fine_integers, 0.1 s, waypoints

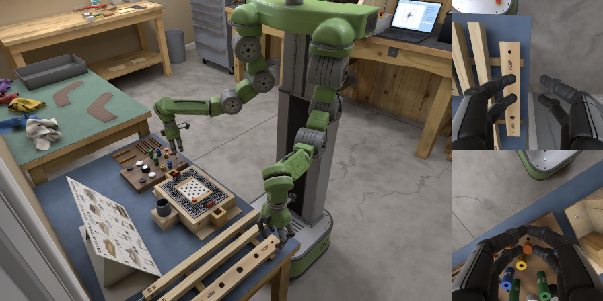R 375 -402 739, -9 5 -99, 50 86 0, 0, tips 19 -7 144, 18 6 144, -18 14 146, -18 -15 145. L 479 330 820, 0 0 -100, 0 100 0, 36, tips 18 26 146, 18 -26 146, -18 -25 147, -18 26 147. Base. Camera 990 748 1663, -50 -63 -60, -75 66 -6
37524,-40234,73919,-7951,-29378,-435,0,1851,-688,14413,1842,566,14358,-1842,1430,14560,-1842,-1478,14548,47904,32956,81989,-57,31415,17,3598,1849,2603,14649,1842,-2595,14644,-1842,-2550,14696,-1842,2594,14661,0,0,0

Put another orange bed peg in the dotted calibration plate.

38518,-39375,78269,-8021,-29384,-472,951,1851,-1311,14627,1842,1301,14670,-1842,1258,14665,-1842,-1281,14654,47899,32985,81975,-57,31409,3,3576,1849,2639,14642,1842,-2605,14639,-1842,-2462,14690,-1842,2503,14655,-68,-18,-7
